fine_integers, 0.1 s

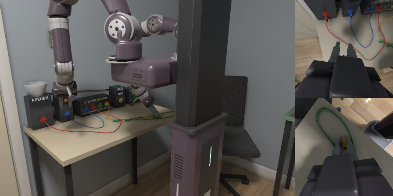R 276 -213 23, -36 -43 -83, -77 63 1, 23. L 395 274 164, 54 -19 -82, -33 -94 0, 27. Base. Camera -561 684 455, 69 -68 -26, -70 -71 0
27608,-21315,2293,11115,-23299,3254,2344,39549,27414,16401,28612,-4902,9012,2652,0,0,0

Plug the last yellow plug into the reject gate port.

27541,-21275,1543,11148,-23337,3275,2344,39534,27435,16391,28607,-4901,9014,2652,-6,1,0
